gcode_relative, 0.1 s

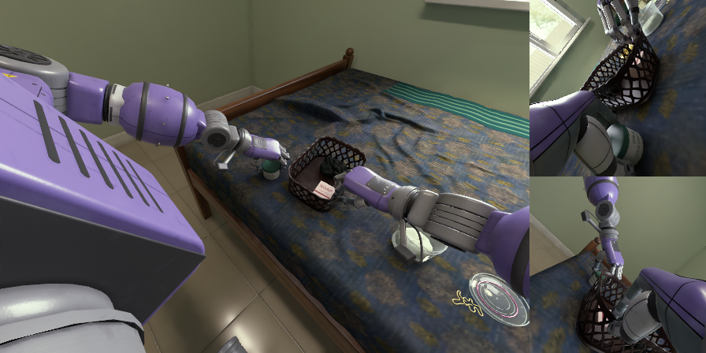R 562 164 74, 21 44 -87, 0 89 45, 0, tips 15 36 125, 21 50 126, 4 52 124, -12 55 122. L 540 378 30, 33 13 -93, -75 64 -17, 47, tips 15 -15 125, 21 -78 126, 4 -77 126, -12 -72 122. Camera 221 59 460, 47 51 -72, 74 -68 0

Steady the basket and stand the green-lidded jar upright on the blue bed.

T1 G91 G1 X0.0 Y0.0 Z0.0 A0.0 B0.0 C0.0 S0.0
T2 G91 G1 X-2.8 Y-1.5 Z9.0 A0.0 B0.0 C0.0 S62.0
T2 M100 (thumb) 0.0 4.6 0.0
T2 M100 (index) 0.0 -4.8 0.0
T2 M100 (middle) 0.0 -6.0 0.0
T2 M100 (ring) 0.0 -9.0 0.0
